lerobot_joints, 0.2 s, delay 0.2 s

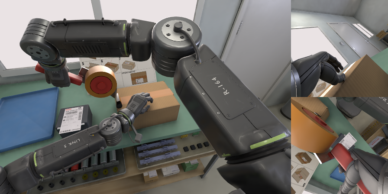R joints 110 6 -100 71 86 -72 -98, 638 30 1071, 91 -10 -41, -37 26 -89, 16, tips -14 -3 99, 17 26 74, 4 26 68, -7 22 65, -16 24 65. L joints 64 10 -88 94 -27 -23 92, 494 -227 942, 39 -69 -61, -31 53 -79, 11, tips 13 -29 103, 18 -52 105, 3 -53 105, -11 -53 102, -23 -55 92. Torso joints 667. Base. Head -26 41. Camera 125 -35 1345, 68 -32 -66, -43 -90 0
{"right_j1.pos": 109.9, "right_j2.pos": 6.1, "right_j3.pos": -100.5, "right_j4.pos": 71.4, "right_j5.pos": 85.5, "right_j6.pos": -71.8, "right_j7.pos": -97.5, "right_grip.pos": 20, "right_thumb_x.pos": -14.0, "right_thumb_y.pos": -3.2, "right_thumb_z.pos": 98.9, "right_index_x.pos": 16.5, "right_index_y.pos": 26.0, "right_index_z.pos": 73.6, "right_middle_x.pos": 4.3, "right_middle_y.pos": 25.7, "right_middle_z.pos": 67.8, "right_ring_x.pos": -6.7, "right_ring_y.pos": 21.7, "right_ring_z.pos": 65.5, "right_little_x.pos": -16.3, "right_little_y.pos": 24.0, "right_little_z.pos": 65.1, "left_j1.pos": 63.9, "left_j2.pos": 10.2, "left_j3.pos": -88.4, "left_j4.pos": 93.7, "left_j5.pos": -27.1, "left_j6.pos": -23.5, "left_j7.pos": 91.9, "left_grip.pos": 13, "left_thumb_x.pos": 12.8, "left_thumb_y.pos": -29.2, "left_thumb_z.pos": 102.8, "left_index_x.pos": 17.5, "left_index_y.pos": -52.1, "left_index_z.pos": 105.0, "left_middle_x.pos": 2.9, "left_middle_y.pos": -53.1, "left_middle_z.pos": 105.0, "left_ring_x.pos": -10.9, "left_ring_y.pos": -53.4, "left_ring_z.pos": 102.3, "left_little_x.pos": -23.2, "left_little_y.pos": -54.9, "left_little_z.pos": 91.8, "t1.pos": 667.0, "forward.pos": 0.0, "left.pos": 0.0, "turn_left.pos": 0.0, "pan.pos": -25.5, "tilt.pos": 41.4}

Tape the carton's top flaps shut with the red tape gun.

{"right_j1.pos": 110.7, "right_j2.pos": 6.9, "right_j3.pos": -99.5, "right_j4.pos": 70.8, "right_j5.pos": 86.1, "right_j6.pos": -72.0, "right_j7.pos": -98.8, "right_grip.pos": 19, "right_thumb_x.pos": -14.6, "right_thumb_y.pos": -3.7, "right_thumb_z.pos": 98.9, "right_index_x.pos": 16.3, "right_index_y.pos": 24.1, "right_index_z.pos": 71.1, "right_middle_x.pos": 4.5, "right_middle_y.pos": 25.6, "right_middle_z.pos": 61.8, "right_ring_x.pos": -6.8, "right_ring_y.pos": 22.0, "right_ring_z.pos": 59.2, "right_little_x.pos": -12.8, "right_little_y.pos": 24.1, "right_little_z.pos": 58.8, "left_j1.pos": 62.6, "left_j2.pos": 9.8, "left_j3.pos": -87.8, "left_j4.pos": 92.0, "left_j5.pos": -28.7, "left_j6.pos": -22.3, "left_j7.pos": 92.1, "left_grip.pos": 52, "left_thumb_x.pos": 0.7, "left_thumb_y.pos": 2.4, "left_thumb_z.pos": 102.7, "left_index_x.pos": 17.6, "left_index_y.pos": -52.0, "left_index_z.pos": 105.3, "left_middle_x.pos": 2.9, "left_middle_y.pos": -53.6, "left_middle_z.pos": 104.7, "left_ring_x.pos": -10.9, "left_ring_y.pos": -53.3, "left_ring_z.pos": 102.4, "left_little_x.pos": -22.7, "left_little_y.pos": -54.7, "left_little_z.pos": 91.7, "t1.pos": 666.5, "forward.pos": 0.0, "left.pos": 0.2, "turn_left.pos": 0.0, "pan.pos": -25.5, "tilt.pos": 41.4}
